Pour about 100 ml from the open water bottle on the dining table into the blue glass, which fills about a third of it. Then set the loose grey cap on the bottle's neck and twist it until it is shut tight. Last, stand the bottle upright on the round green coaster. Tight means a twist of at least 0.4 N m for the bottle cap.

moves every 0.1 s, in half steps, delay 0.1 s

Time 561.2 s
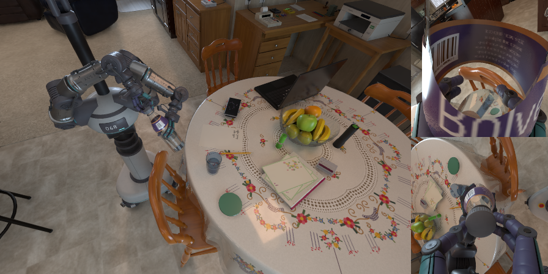C552 R455618370546586476414549513023t500484595i508519596m492517596e386607375 L465642361466541415433552552038t500525594i508477596m492474597e431598406

hold
hold
R500496500521540488500
R500496498541580478500
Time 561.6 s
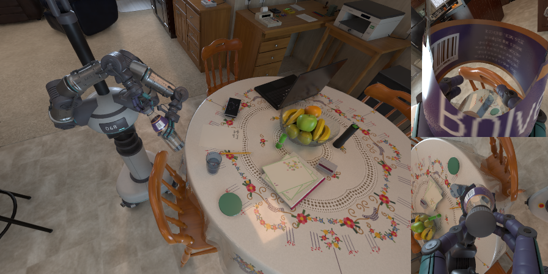C552 R455618370546586476414549513023t500484595i508519596m492517596e386607375 L465642361466541415433552552038t500525594i508477596m492474597e431598406

R500498498548592473500e501500504
R500498500550594474500
R498498498550594474500
R498498498550594474500
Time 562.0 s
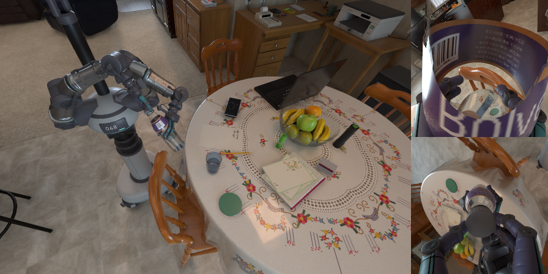C552 R455618370545586476453546575023t500484595i508519596m492517596e386606376 L465642361466541415433552552038t500525594i508477596m492474597e431598406

R498498498550594474500
R498498498548596473500
R498498500548596473500
R496498499548594473500e494494501
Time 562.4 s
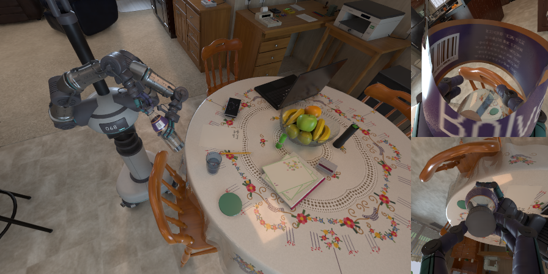C552 R455618369545586476524514596023t500484595i508519596m492517596e386605378 L465642361466541415433553552038t500525594i508477596m492474597e431598406

R496498499548594473500
R496498499550596474500
R496498499550596474500 Lt500465484m500533485
R496500501543582478500
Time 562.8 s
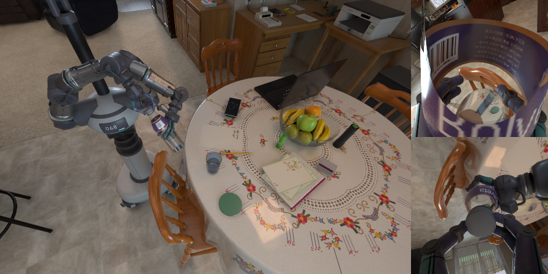C552 R455618369546586476580472554023t500484595i508519596m492516596e384604379 L465642361466541415433552552038t500525594i508477596m492474597e432598406

R496498501523548488500
R498498500507516497500
hold
R498498502
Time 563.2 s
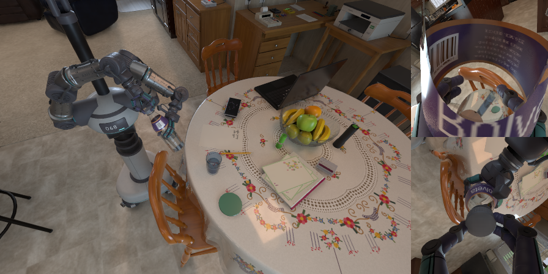C552 R455618369546585476589456513023t500483595i508519596m492516596e384603380 L465642361466541415432552552038t500525594i508477596m492474596e432598406

hold
hold
hold
hold
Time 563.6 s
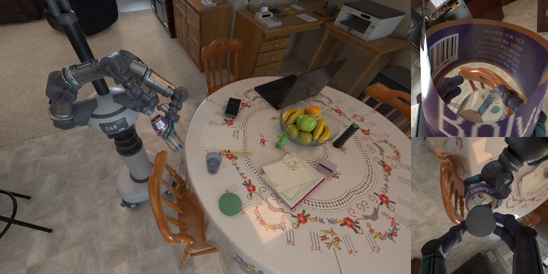C552 R455618369546585476589456513023t500483595i508519596m492516596e384603380 L465642361466541415432552552038t500525594i508477596m492474596e432598406

hold
hold
hold
hold
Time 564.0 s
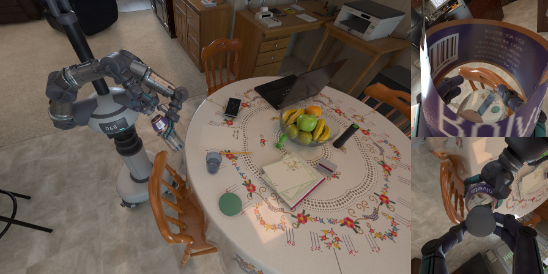C552 R455618369546585476589456513023t500483595i508519596m492516596e384603380 L465642361466541415432552552038t500525594i508477596m492474596e432598406

hold
hold
hold
hold
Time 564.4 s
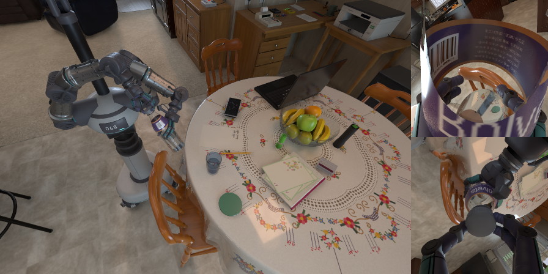C552 R455618369546585476589456513023t500483595i508519596m492516596e384603380 L465642361466541415432552552038t500525594i508477596m492474596e432598406

hold
hold
hold
hold
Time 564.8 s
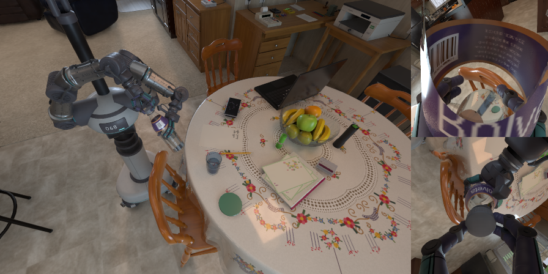C552 R455618369546585476589456513023t500483595i508519596m492516596e384603380 L465642361466541415432552552038t500525594i508477596m492474596e432598406

hold
hold
hold
hold
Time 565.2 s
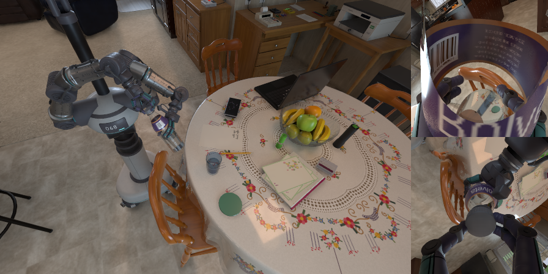C552 R455618369546585476589456513023t500483595i508519596m492516596e384603380 L465642361466541415432552552038t500525594i508477596m492474596e432598406

hold
hold
hold
hold
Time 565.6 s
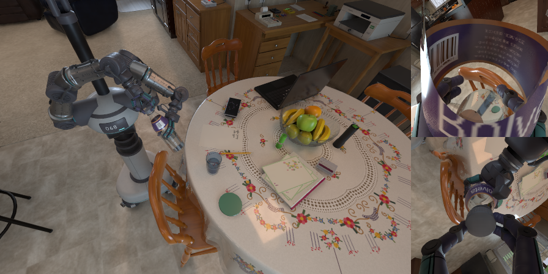C552 R455618369546585476589456513023t500483595i508519596m492516596e384603380 L465642361466541415432552552038t500525594i508477596m492474596e432598406

Rt500534474m500470482
hold
hold
hold
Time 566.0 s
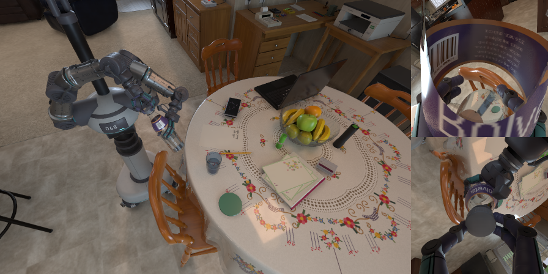C552 R455618369546585476589456513023t500483595i508519596m492516596e384603380 L465642361466541415432552552038t500525594i508477596m492474596e432598406

hold
hold
hold
hold
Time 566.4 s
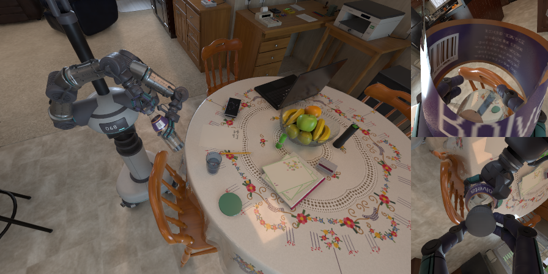C552 R455618369546586476589456513023t500483595i508519596m492516596e384603380 L465642361466541415432552552038t500525594i508477596m492474596e432598406

hold
hold
hold
hold
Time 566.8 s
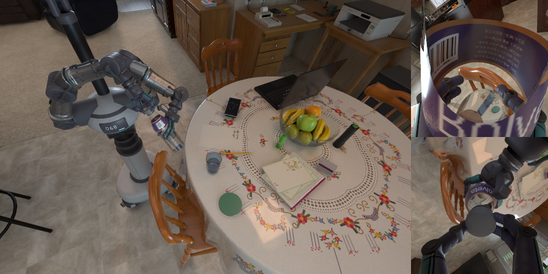C552 R455618369546586476589456513023t500483595i508519596m492516596e384603380 L465642361466541415432552552038t500525594i508477596m492474596e432598406

hold
hold
hold
hold
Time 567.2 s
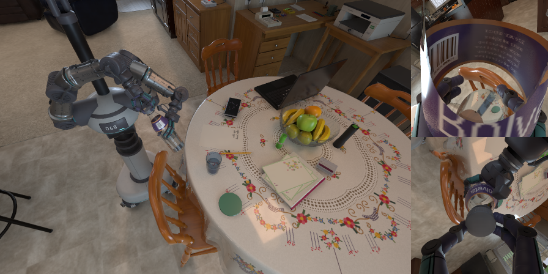C552 R455618369546586476589456513023t500483595i508519596m492516596e384603380 L465642361466541415432552552038t500525594i508477596m492474596e432598406

hold
hold
hold
hold
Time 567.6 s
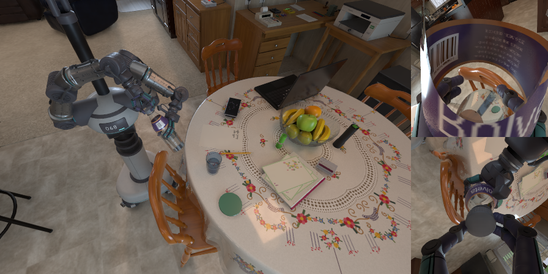C552 R455618369546586476589456513023t500483595i508519596m492516596e384603380 L465642361466541415432552552038t500525594i508477596m492474596e432598406

hold
hold
hold
hold
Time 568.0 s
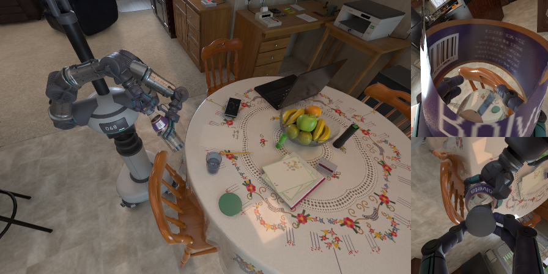C552 R455618369546586476589456513023t500483595i508519596m492516596e384603380 L465642361466541415432552552038t500525594i508477596m492474596e432598406

hold
hold
hold
hold
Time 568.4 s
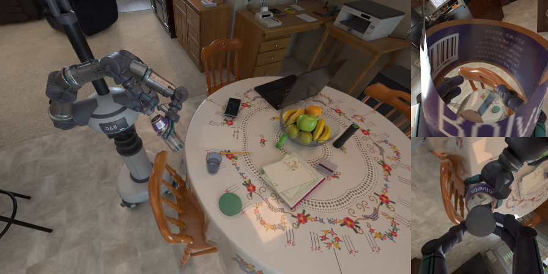C552 R455618369546586476589456513023t500483595i508519596m492516596e384603380 L465642361466541415432552552038t500525594i508477596m492474596e432598406

hold
hold
hold
hold
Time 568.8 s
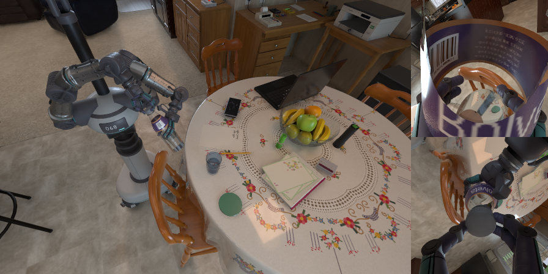C552 R455618369546586476589456513023t500483595i508519596m492516596e384603380 L465642361466541415432552552038t500525594i508477596m492474596e432598406

hold
hold
hold
hold
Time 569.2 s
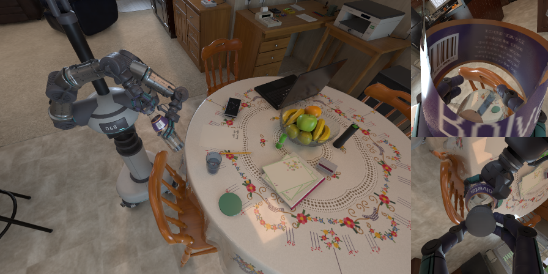C552 R455618369546586476589456513023t500483595i508519596m492516596e384603380 L465642361466541415432552552038t500525594i508477596m492474596e432598406

hold
hold
hold
hold
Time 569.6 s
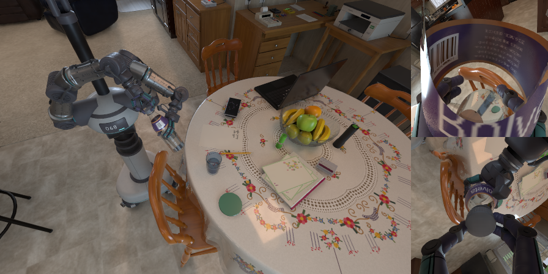C552 R455618369546586476589456513023t500483595i508519596m492516596e384603380 L465642361466541415432552552038t500525594i508477596m492474596e432598406

hold
hold
hold
hold
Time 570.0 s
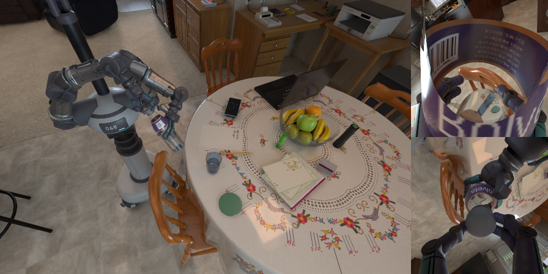C552 R455618369546586476589456513023t500483595i508519596m492516596e384603380 L465642361466541415432552552038t500525594i508477596m492474596e432598406

hold
hold
Rt500534475i500466479
hold
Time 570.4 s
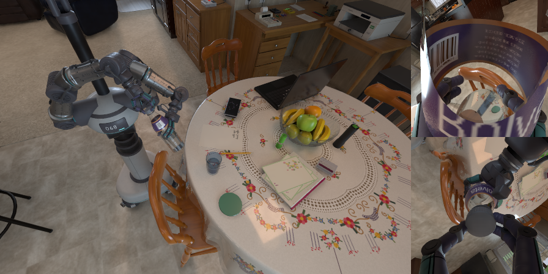C552 R455618369546586476589456513023t500483595i508519596m492516596e384603380 L465642361466541415432552552038t500525594i508477596m492474596e432598406

hold
hold
hold
hold
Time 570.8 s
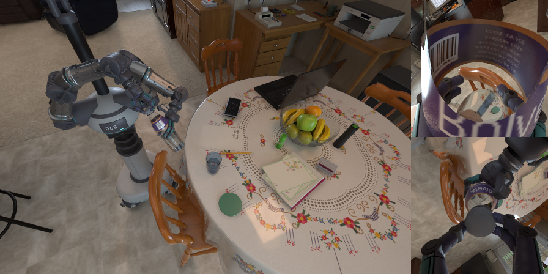C552 R455618369546586476589456513023t500483595i508518596m492516596e384603380 L465642361466541415432552552038t500525594i508477596m492474596e432598406

hold
hold
hold
hold
